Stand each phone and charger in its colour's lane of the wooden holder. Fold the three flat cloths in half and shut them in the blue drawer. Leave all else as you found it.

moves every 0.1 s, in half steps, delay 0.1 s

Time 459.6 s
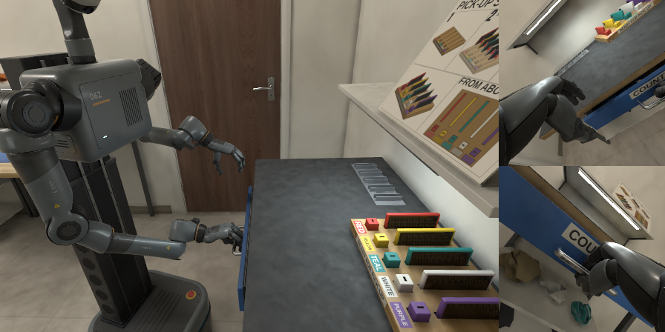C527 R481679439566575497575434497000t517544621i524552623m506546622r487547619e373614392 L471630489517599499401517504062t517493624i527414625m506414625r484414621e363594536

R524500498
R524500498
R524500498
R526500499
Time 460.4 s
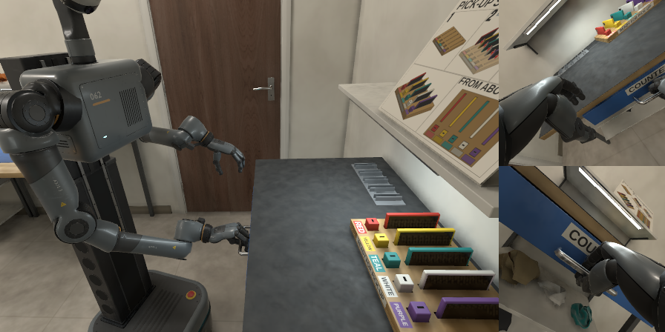C527 R486679438566575497575434496000t517544621i524552623m506546622r487547619e378614393 L471630489517599499401517504062t517493624i527414625m506414625r484414621e363594536

R524500498
R524500498
R503502499500500500500
hold
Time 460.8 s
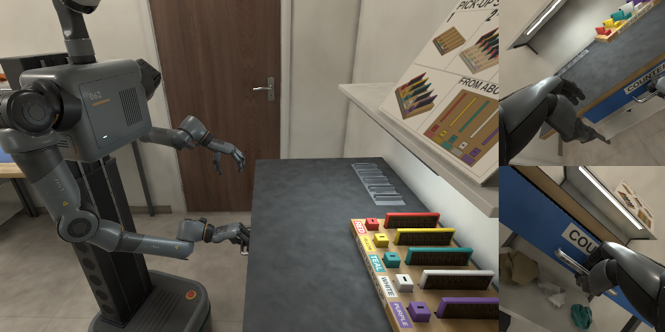C527 R487679438566575497575434497000t517544621i524552623m506546622r487547619e379614393 L471629489517599499402517504062t517493624i527414625m506414625r484414621e363594536

hold
hold
hold
hold
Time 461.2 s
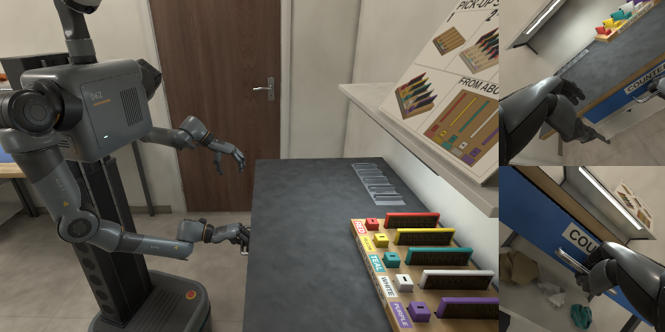C527 R487679438566575497575434497000t517545621i524552623m506547623r487547619e378614393 L471630489517599499401517504062t517493624i527414625m506414625r484414621e363594536

R504496500501500503500
R500494500t504519490i499489495m500499498r500503501
R500494500t502502498i500501499m500508501r499509502
R497492501t500486502i501512501m500517503r499513502
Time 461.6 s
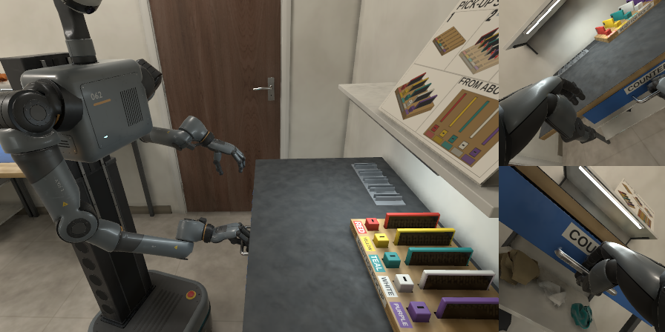C527 R486679438565576497575435496000t517545621i524553623m506548623r487548619e377614393 L471630489516599499401516504062t517493624i527414625m506414625r484414621e363594536

R497492501t500481503i501513501m500515502r499516501
R497492501t499479503m500515501
R500494500t500490502i501506501m500515502r499508500
R501494498t500497500i500504501m500519503r499506501
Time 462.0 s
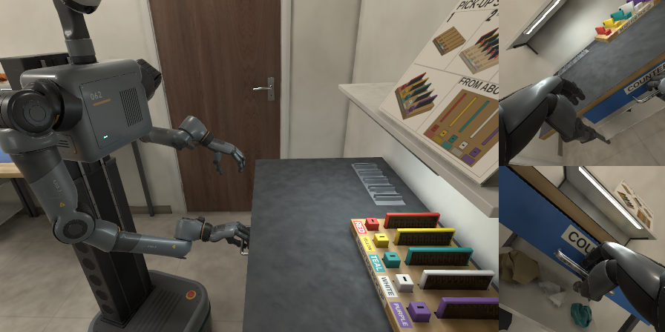C527 R485678439565576497575434496018t517527623i525565624m506557621r486563620e375614392 L471630489517599499401517504062t517493624i527414625m506414625r484414621e363594536

R501494498t500501500i500503501m500519504r500505501
R501492498m500519504r500504501
R501490498i500500499m500518504r500501500
R501490498i500499500r500499500
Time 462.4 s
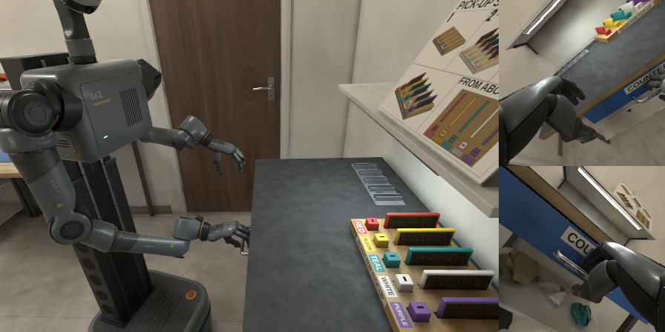C527 R483677438565576497575435496024t517526624i525568625m506565623r485569621e373614392 L471630489517599499401517504062t517493624i527414625m506414625r484414621e363594536

R500488500i500499500m500514504
R500488500
R497484501
R493482500m500508502
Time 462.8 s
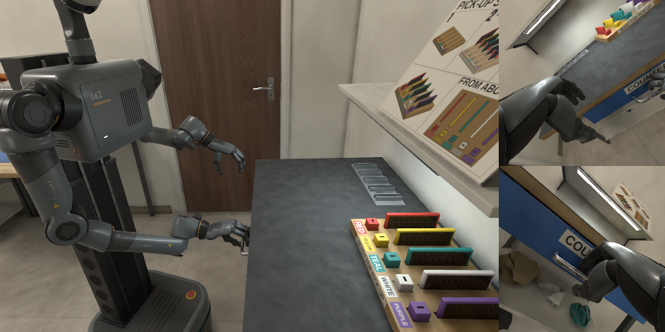C527 R482675438565576497575434496026t517526624i525567625m506571625r486568621e371614391 L471630489517599499401517504062t517493624i527414625m506414625r484414621e363594536

R488480500m500505501
R485480498m500501500
R481478501m500492499
R481478501m500490498
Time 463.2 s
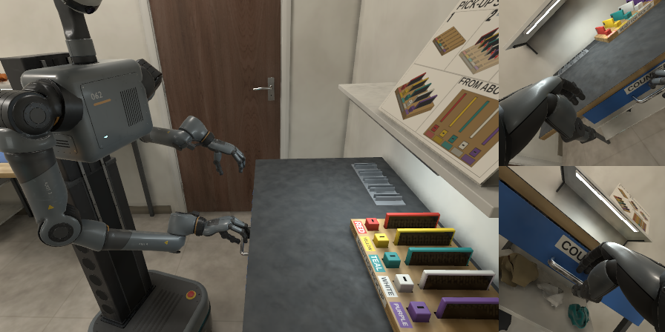C527 R480671439565576497576435496030t517526624i525567625m506578627r486568621e367614391 L471630489516599499401516504062t517493624i527414625m506414625r484414621e363594536

R487486499m500491498
hold
R500500500
hold
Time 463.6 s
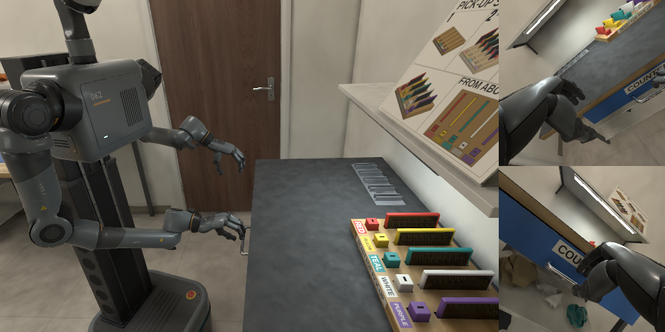C527 R477668438565576497576435496025t517526624i525567625m506568625r486568621e363614390 L471630489517599499401517504062t517493624i527414625m506414625r484414621e363594536

R500498500t500497500i500503500m500502500r500503500
R491492495t500492500i501509500m500508500r499508500
R484482488501500503500t500486500i501514500m500513500r499511500
R477472480500500504500t500483500i502517500m500516500r499513500
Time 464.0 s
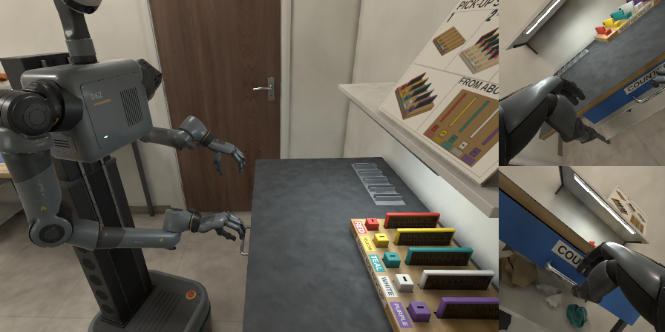C527 R476667438565576497576435496034t517522624i526572625m506572625r485572621e360614390 L471630489516599499401516504062t517493624i527414625m506414625r484414621e363594536

R471466474500500507500t500483500i502517500m500517500r499515500
R468462472500498507500t500488500r499513500
R469462470499500506500e441486503
R472464468499500506500e444486509
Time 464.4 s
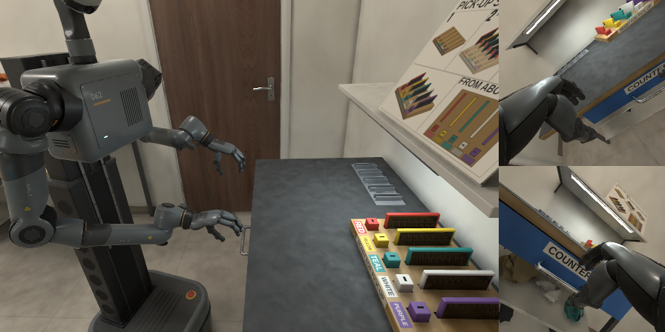C527 R470659432561579498579439497070t517504624i528591625m506590625r484589621e348611389 L471630489516599499401517504062t517493624i527414625m506414625r484414621e363594536

R474464464500500507500e447484508
R475466463501500505500e451484509
R477466459500500507500e454482512
R480468458500500507500e461484512
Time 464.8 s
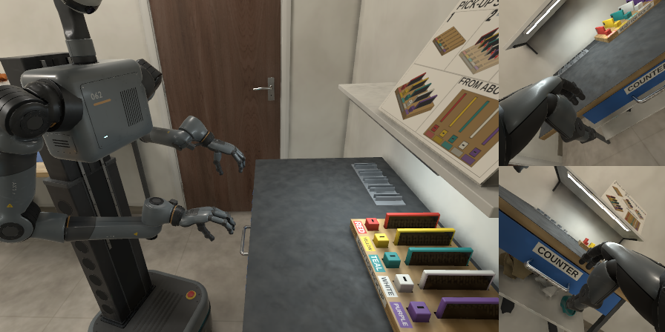C527 R464652424557582498582443496073t517502624i528592625m506591625r483591621e337608391 L471630489516599499401516504062t517493624i527414625m506414625r484414621e363594536

R481468457500502507500
R483468458499502506500
R484466456499500506500
R482468455500500507500
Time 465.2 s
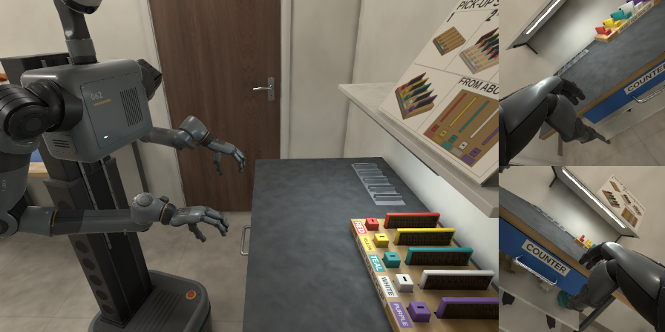C527 R460645415552585498585448496073t517502624i528592625m506591625r483591621e331605388 L471630489517599499401517504062t517493624i527414625m506414625r484414621e363594536

R482468455500500507500
R485468459500500507500
R485470461499502506500
R487474467499502506500
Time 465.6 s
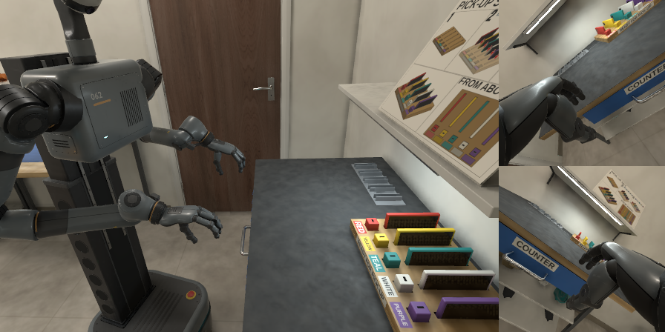C527 R456639406548588499588452496073t517502624i528592625m506591625r483591621e329600377 L471630489517599499401517504062t517493624i527414625m506414625r484414621e363594536

R488480472500500504500
R491484479500500504500
R493488484
hold
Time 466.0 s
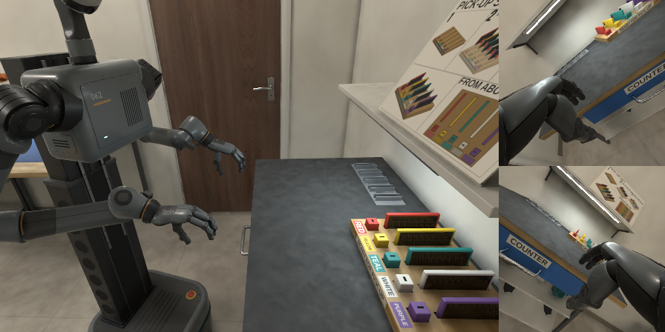C527 R454635400544590498590456496073t517502624i528592625m506591625r483591621e328597371 L471630489517599499401517504062t517493624i527414625m506414625r484414621e363594536

hold
hold
hold
hold
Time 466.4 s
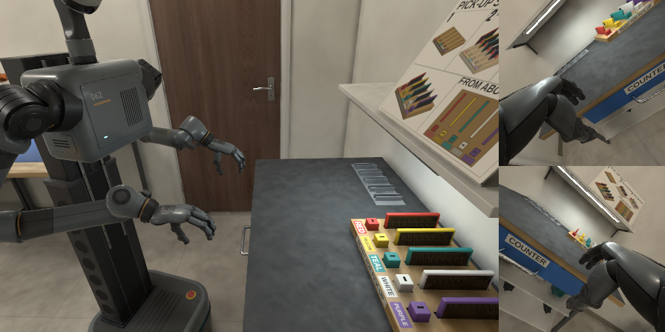C527 R454634400544590498590456496073t517502624i528592625m506591625r483591621e327597371 L471630489517599499401517504062t517493624i527414625m506414625r484414621e363594536

hold
hold
hold
hold
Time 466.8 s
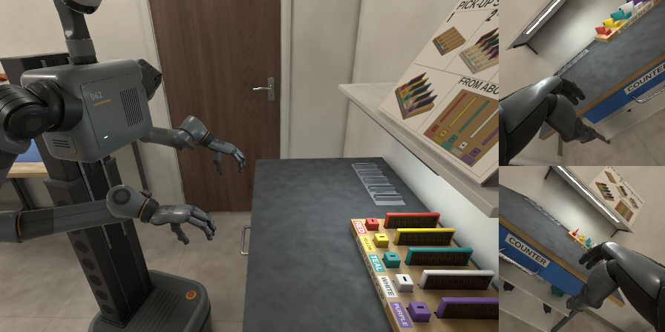C527 R454634400544590498590456496073t517502624i528592625m506591625r483591621e327597371 L471630489517599499401517504062t517493624i527414625m506414625r484414621e363594536

hold
hold
hold
hold
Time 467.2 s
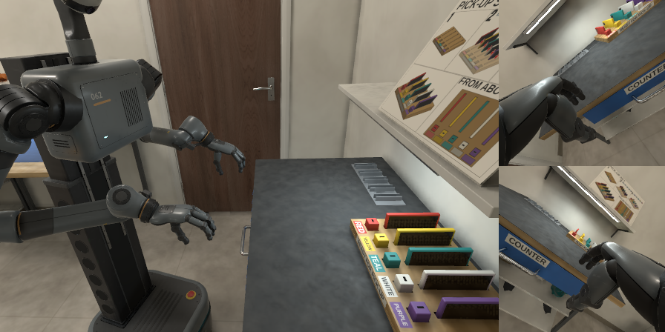C527 R454634400544590498590456496073t517502624i528592625m506591625r483591621e327597371 L471630489517599499401517504062t517493624i527414625m506414625r484414621e363594536

done
